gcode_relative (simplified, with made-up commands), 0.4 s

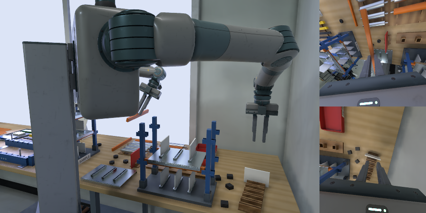R 725 -16 1028, 0 1 -100, 71 -70 -1, 29. L 305 474 1100, -50 3 -87, 64 -65 -40, 12. Base. Camera -71 -712 1342, 39 91 -17, 92 -40 0

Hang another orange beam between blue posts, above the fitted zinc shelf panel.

T2 G91 G1 X22.2 Y-108.7 Z57.3 A-5.5 B-4.6 C-25.6 S0.0
